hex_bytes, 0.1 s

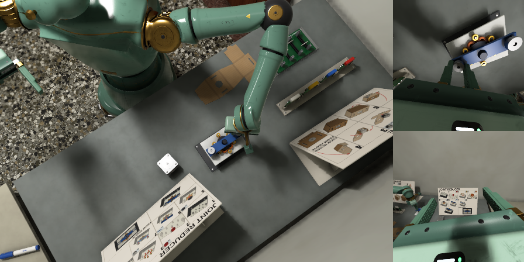R -417 722 229, 66 14 -74, -70 -22 -68, 110. L 148 1136 255, -1 100 1, -100 -1 8, 25. Base. Camera 1241, 0 98 22, 100 0 0

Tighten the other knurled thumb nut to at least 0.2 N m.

8008008008008008000007FF801800821813A92E3D800800800
